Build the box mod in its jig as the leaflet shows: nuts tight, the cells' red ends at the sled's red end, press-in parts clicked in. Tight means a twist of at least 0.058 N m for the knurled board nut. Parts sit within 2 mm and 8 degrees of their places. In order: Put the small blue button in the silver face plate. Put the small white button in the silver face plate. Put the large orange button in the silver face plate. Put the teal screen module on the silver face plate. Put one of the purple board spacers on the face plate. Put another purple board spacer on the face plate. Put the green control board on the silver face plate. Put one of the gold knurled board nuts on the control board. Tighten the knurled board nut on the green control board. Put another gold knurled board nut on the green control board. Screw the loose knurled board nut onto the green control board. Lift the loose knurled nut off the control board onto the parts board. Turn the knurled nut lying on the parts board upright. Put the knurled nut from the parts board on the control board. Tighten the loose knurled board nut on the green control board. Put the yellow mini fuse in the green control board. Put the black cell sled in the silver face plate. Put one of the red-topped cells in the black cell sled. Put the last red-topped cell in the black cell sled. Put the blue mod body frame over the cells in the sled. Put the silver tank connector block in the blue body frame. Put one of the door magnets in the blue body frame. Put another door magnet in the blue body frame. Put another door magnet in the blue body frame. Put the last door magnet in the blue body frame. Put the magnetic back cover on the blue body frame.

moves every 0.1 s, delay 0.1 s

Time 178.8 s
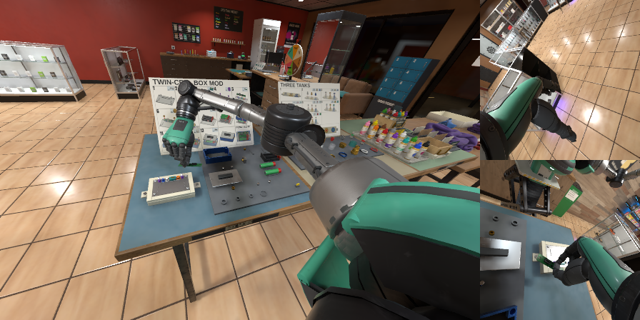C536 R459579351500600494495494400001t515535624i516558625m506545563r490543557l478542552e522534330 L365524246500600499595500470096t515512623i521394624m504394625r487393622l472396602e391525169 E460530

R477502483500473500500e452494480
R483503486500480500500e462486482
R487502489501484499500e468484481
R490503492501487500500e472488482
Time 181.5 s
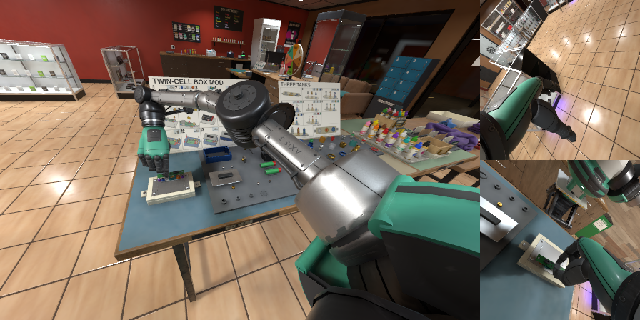C536 R449583342496600497535498407001t515535624i516558625m506546563r490544556l478542551e506525321 L366523246500600499595500470096t515512623i521394624m504394625r487393622l472396602e391524169 E460530

R500499500e499498499
hold
R500500501
hold
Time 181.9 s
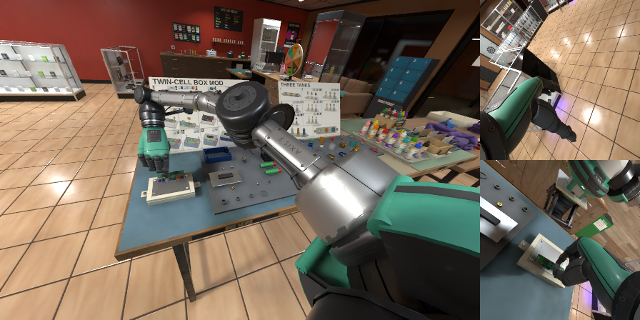C536 R449583342496600497535498406001t515535624i516558625m506546563r490544556l478542551e506525321 L365524246500600499595500470096t515512623i521394624m504394625r487393622l472396602e391525169 E460530

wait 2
R500499499
R500498499
hold
R499498500500502498500
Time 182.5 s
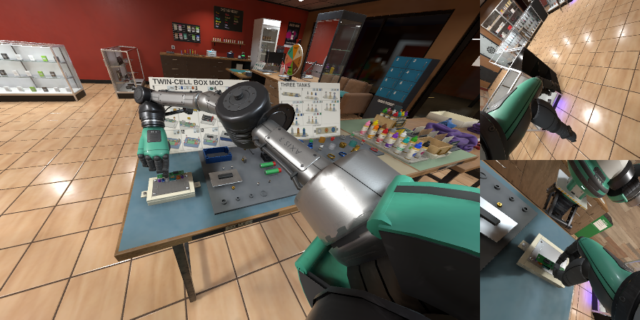C536 R449583342496600497535498407001t515535624i516558625m506546563r490544556l478542551e506525321 L366524246500600499595500470096t515512623i521394624m504394625r487393622l472396602e391525169 E460530

R499499500501503498500e499506501
hold
R501501500
R501501500
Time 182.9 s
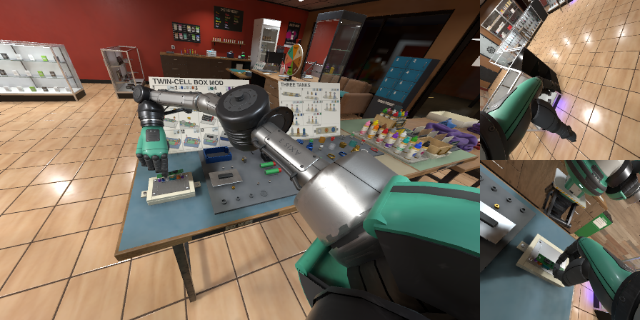C536 R449583342498600498533498406001t515535624i516558625m506546563r490544556l478542551e506526322 L366524246500600499595500470096t515512623i521394624m504394625r487393622l472396602e391525169 E460530

R501502500
R500502500
R500502500
R500503500
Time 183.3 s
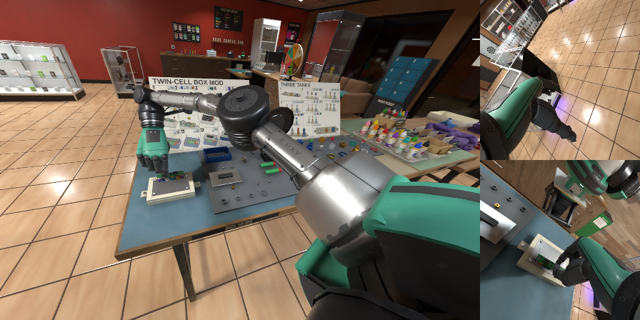C536 R449583342498600498533499406001t515535624i516558625m506546563r490544556l478542551e506527321 L366524246500600499595500470096t515512623i521394624m504394625r487393622l472396602e391525169 E460530

R500499500
R500497500
hold
hold
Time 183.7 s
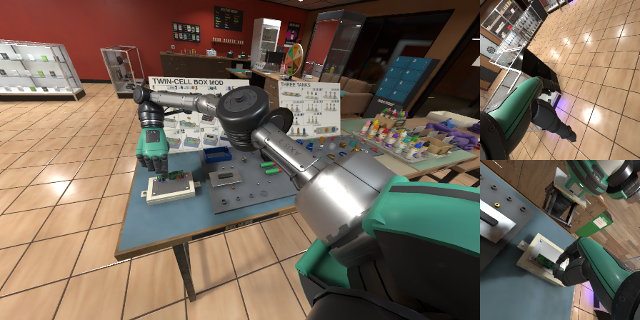C536 R449583342498600498533499406001t515535624i516558625m506546563r490544556l478542551e506527321 L366524246500600499595500470096t515512623i521394624m504394625r487393622l472396602e391525169 E460530

hold
hold
R501500500500501500500
R501499500500502500500
R501499500500503500500
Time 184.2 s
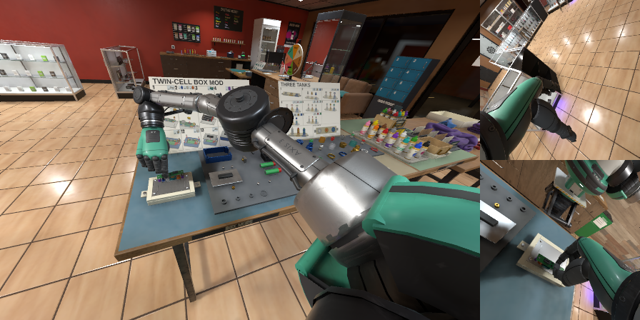C536 R449583342498600498533498405001t515535624i516558625m506546563r490544556l478542551e506527322 L366524246500600499595500470096t515512623i521394624m504394625r487393622l472396602e391525169 E460530

R500499499500503500500
hold
R501500500499500502500
R502500501497500504500
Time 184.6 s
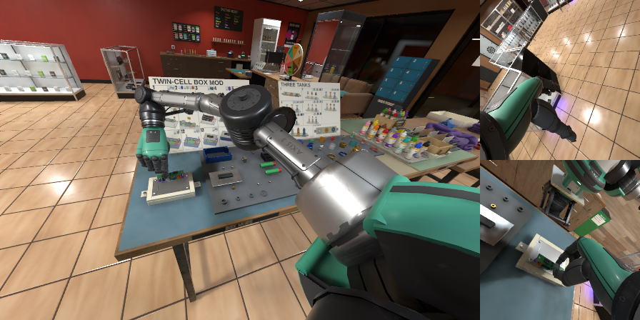C536 R449583342498600498529498404001t515535624i516558625m506546563r490544556l478542551e507526322 L366524246500600499595500470096t515512623i521394624m504394625r487393622l472396602e391525169 E460530

R502501501496500505500
R502501501497500505500e509506506
R501503500
R501505500
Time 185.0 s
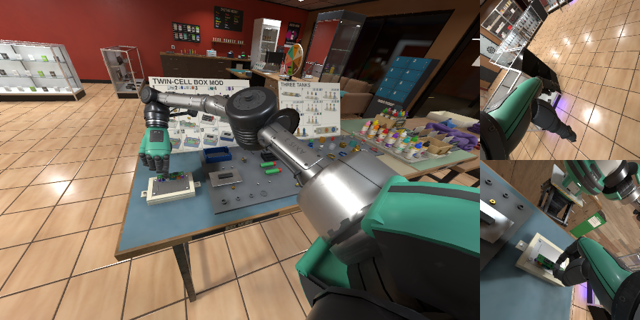C536 R449583342492599494530496405001t515535624i516558625m506546563r490544556l478542551e510527324 L366524246500600499595500470096t515512623i521394624m504394625r487393622l472396602e391525169 E460530

hold
hold
R501500500
hold
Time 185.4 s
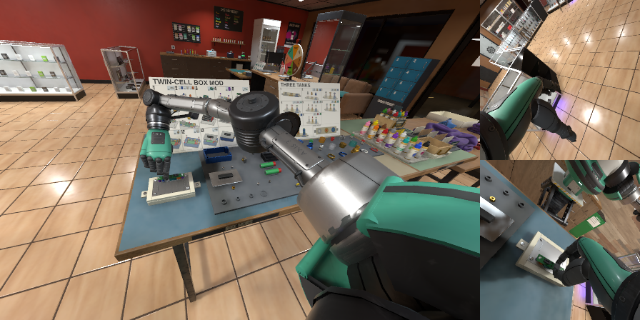C536 R449585342491599493529496405001t515535624i516558625m506546563r490544556l478542551e511529325 L366524246500600499595500470096t515512623i521394624m504394625r487393622l472396602e391525169 E460530

hold
Ri501491497
Rt501505499i500495499
Rt500499500i501500500
Ri500501500
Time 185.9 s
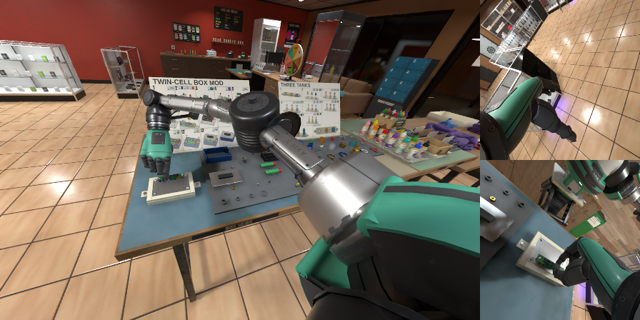C536 R449585342491599493529496405002t515535624i516558625m506545563r490544556l478542551e511529325 L366524246500600499595500470096t515512623i521394624m504394625r487393622l472396602e391525169 E460530

Rt500498500i500501500
Rt500498500i499502500
hold
Ri500502500m500500501r500499501l500500501
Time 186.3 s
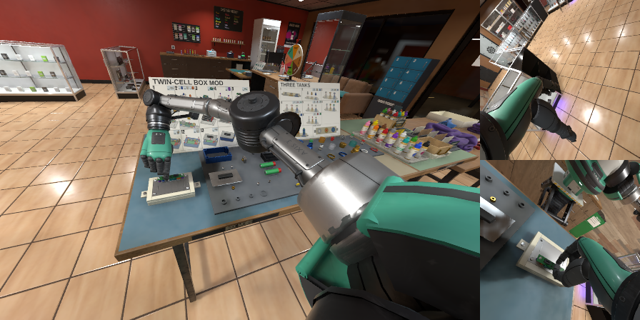C536 R449585342491599493529496405005t514533624i516560625m506545563r490544556l478542551e511529325 L366524246500600499595500470096t515512623i521394624m504394625r487393622l472396602e391525169 E460530

Rt501499500i500502500m500499505r500498503l501498503
Rt501498500m500498507r500496505l501498505
Rm500497506r500498506l501498506
Ri499501500m500500505r500499504
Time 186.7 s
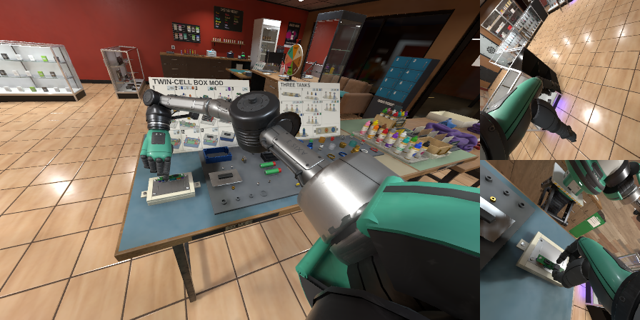C536 R449585342491599493529496405007t515531624i516563626m506544568r490540560l478540555e511529325 L366524246500600499595500470096t515512623i521394624m504394625r487393622l472396602e391525169 E460530

Rm500500505r500500502l500499504
Rm500501504r500500502l500500502
Rr500500502
Rr500500502
R500494500r500500502
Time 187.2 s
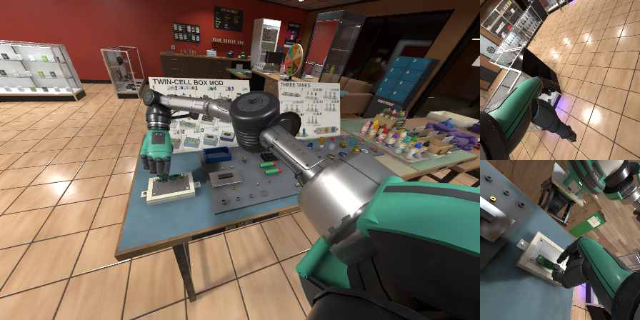C536 R449585342491599493529496405008t515530624i515563626m506544574r490540565l478539559e511529325 L366524246500600499595500470096t515512623i521394624m504394625r487393622l472396602e391525169 E460530

R500486500
R500485500
hold
hold
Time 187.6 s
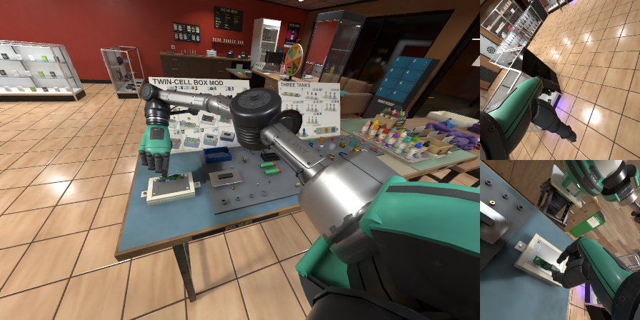C536 R449581342491599493530496405008t515530624i515563626m506544574r490540566l478539559e511527325 L366524246500600499595500470096t515512623i521394624m504394625r487393622l472396602e391525169 E460530

hold
hold
Rt500495501i500507501
Rt499481503i499521502
Rt500467501i499534500
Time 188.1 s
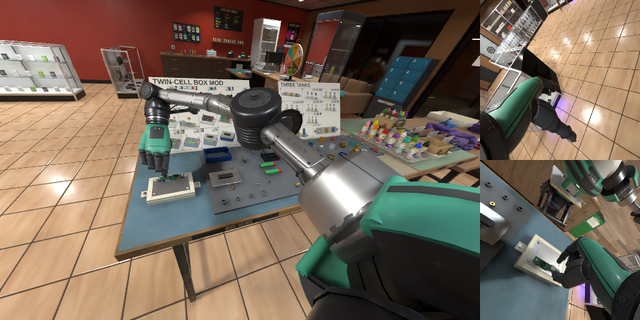C536 R449581342491599493530496405010t515529624i515565626m506544574r490540566l478539559e511527324 L366524246500600499595500470096t515512623i521394624m504394625r487393622l472396602e391525169 E460530

Rt500465498i500534497
Rt501475496
hold
hold
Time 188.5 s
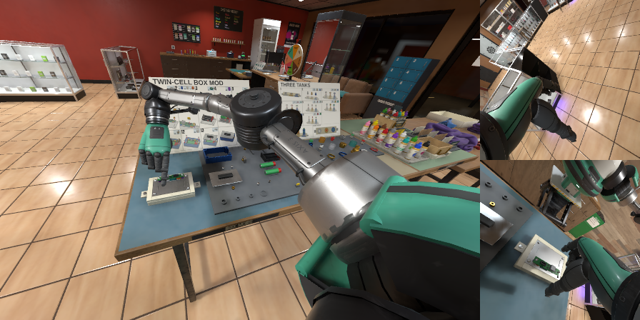C536 R449581342491599493530496405068t515490624i515603624m506544574r490540566l478539559e511527325 L366524246500600499595500470096t515512623i521394624m504394625r487393622l472396602e391525169 E460530

hold
hold
R507497500500506500500t499506501i500498500
R516495501500513500500t499512501i500493501
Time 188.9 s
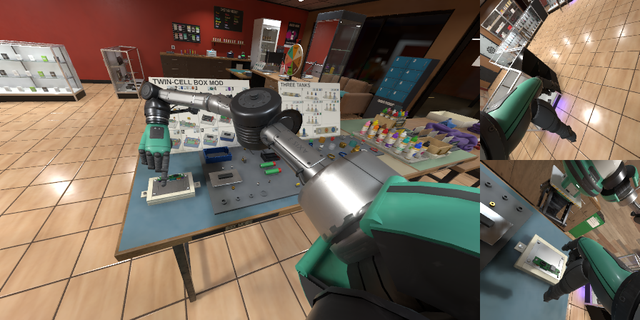C536 R450581342491599494527496404069t515489623i515603625m506544574r490540566l478539559e513527326 L365524246500600499595500470096t515512623i521394624m504394625r487393622l472396602e391525169 E460530

R526495501500520499500t500515501i500488501e549486516
R532498501499525499500t500512496i500492500e557489515
R535502500499527498500t500511490e562499512
R535503500499528498500t501512483i500493490e564505507
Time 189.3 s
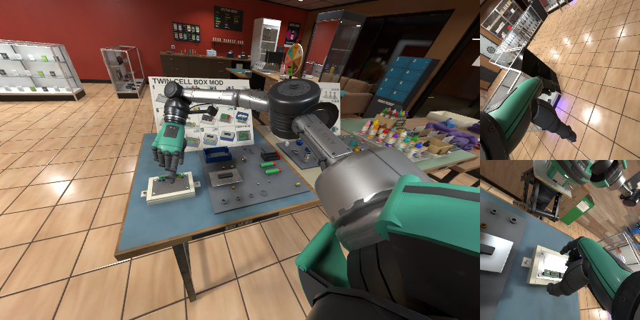C536 R460579343491600496499496400047t515505623i515591626m506544574r490540566l478539559e529522330 L366524246500600499595500470096t515512623i521394624m504394625r487393622l472396602e391525169 E460530

R535504500499528498500t501509486i500491486e562504501
R535505500498528499500t501511491i501490483e559502496
R535506500498528499500t501511497i502491490
R535507500498528499500t501511499i502490495
